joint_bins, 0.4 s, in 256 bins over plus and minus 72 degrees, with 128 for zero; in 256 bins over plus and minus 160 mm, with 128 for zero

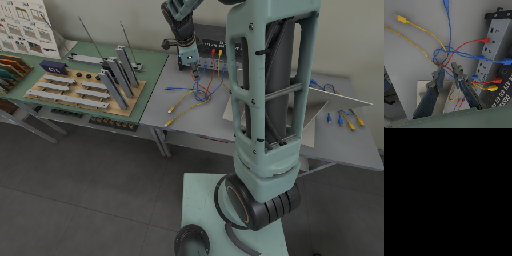R joints -25 26 -2 101 -20 48 -61, 535 130 918, 20 -22 -96, 98 13 18, 22. Torso joints 287. Base. Camera -14 137 1405, 49 1 -87, 3 -100 0

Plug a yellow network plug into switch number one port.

133 131 133 122 150 138 84 41 127 128 128 128
